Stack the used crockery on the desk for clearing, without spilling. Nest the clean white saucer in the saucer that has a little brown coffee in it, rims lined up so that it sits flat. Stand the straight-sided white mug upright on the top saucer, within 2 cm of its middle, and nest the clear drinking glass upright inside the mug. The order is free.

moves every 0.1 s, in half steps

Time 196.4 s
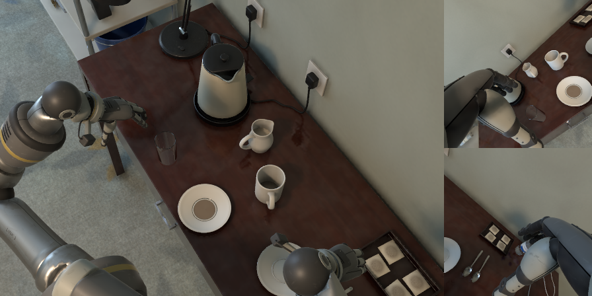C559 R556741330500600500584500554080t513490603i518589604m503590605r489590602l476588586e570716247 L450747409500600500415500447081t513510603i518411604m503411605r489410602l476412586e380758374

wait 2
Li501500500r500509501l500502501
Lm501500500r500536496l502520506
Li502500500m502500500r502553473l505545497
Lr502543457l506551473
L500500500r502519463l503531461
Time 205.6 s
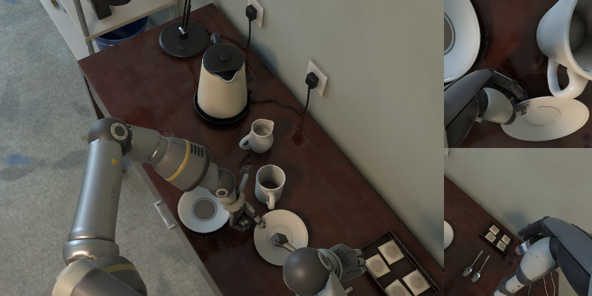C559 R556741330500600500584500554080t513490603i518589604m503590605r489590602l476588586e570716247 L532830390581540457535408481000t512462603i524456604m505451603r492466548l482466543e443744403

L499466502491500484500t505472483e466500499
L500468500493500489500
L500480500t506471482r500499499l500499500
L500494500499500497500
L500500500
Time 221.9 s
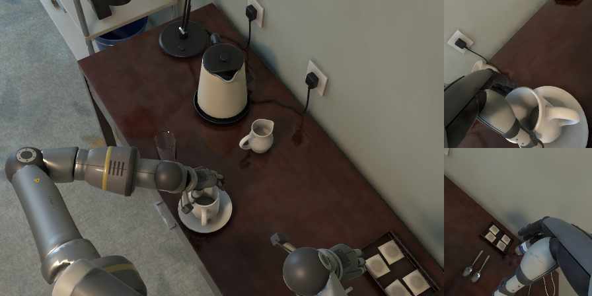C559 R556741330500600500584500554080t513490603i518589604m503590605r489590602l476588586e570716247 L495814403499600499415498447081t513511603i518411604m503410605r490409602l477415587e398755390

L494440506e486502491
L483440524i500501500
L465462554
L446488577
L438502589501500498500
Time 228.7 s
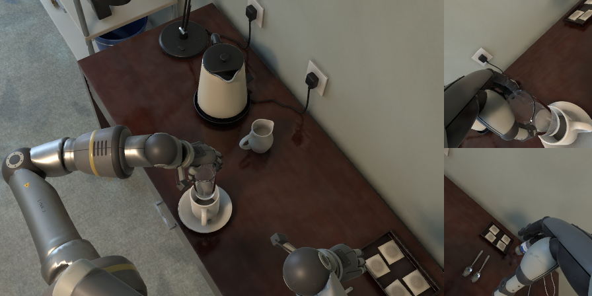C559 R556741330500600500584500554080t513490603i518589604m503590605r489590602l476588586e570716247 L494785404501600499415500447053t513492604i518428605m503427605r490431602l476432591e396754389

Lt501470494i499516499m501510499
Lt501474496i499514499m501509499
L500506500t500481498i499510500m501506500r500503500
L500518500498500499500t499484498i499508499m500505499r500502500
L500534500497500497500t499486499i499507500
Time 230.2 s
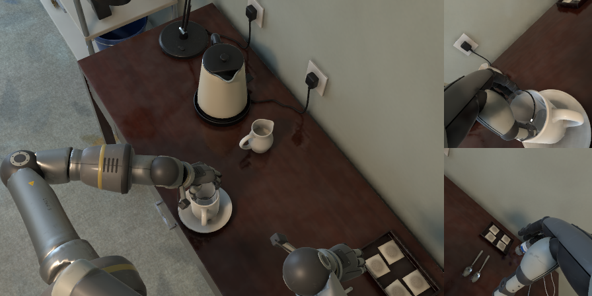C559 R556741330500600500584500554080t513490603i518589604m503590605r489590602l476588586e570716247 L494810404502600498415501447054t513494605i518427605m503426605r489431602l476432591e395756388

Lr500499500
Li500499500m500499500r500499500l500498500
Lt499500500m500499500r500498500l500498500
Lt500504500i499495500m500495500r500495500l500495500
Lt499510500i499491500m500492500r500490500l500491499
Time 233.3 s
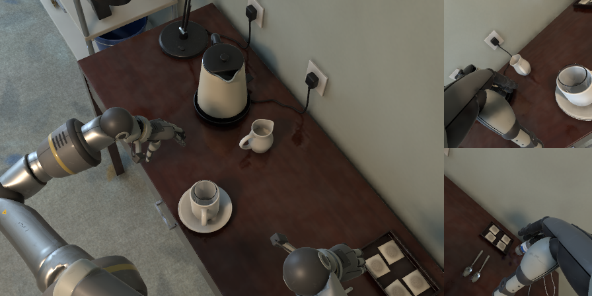C559 R556741330500600500584500554080t513490603i518589604m503590605r489590602l476588586e570716247 L469786421502600498415501447081t513510603i517412605m503410605r489410602l476412586e382766376

hold
hold
hold
hold
hold
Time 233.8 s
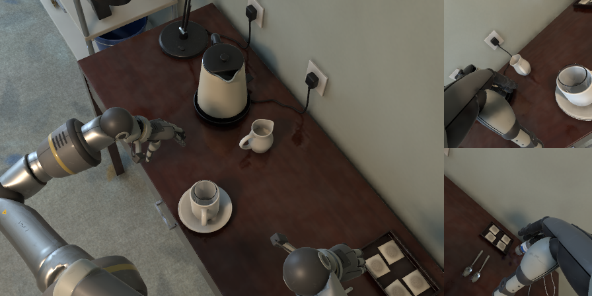C559 R556741330500600500584500554080t513490603i518589604m503590605r489590602l476588586e570716247 L469786421502600498415501447081t513510603i517412605m503410605r489410602l476412586e382766376

done
